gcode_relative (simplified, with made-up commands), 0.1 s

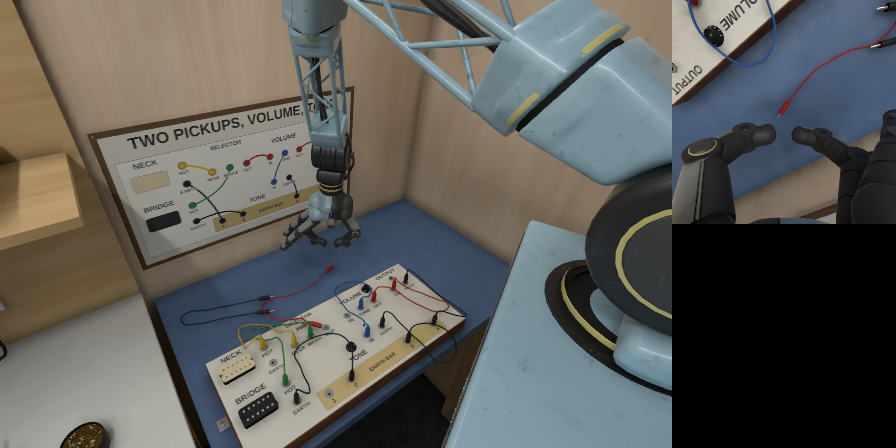R 607 -296 97, 0 0 -100, 86 52 1, 18, tips 0 -22 158, 30 124 157, 0 20 160, -30 125 157. Base. Camera 182 341 724, 44 -68 -59, -84 -55 2

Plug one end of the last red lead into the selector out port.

G91 G1 X0.5 Y0.5 Z-3.1 A0.0 B0.0 C-1.5 S18.0
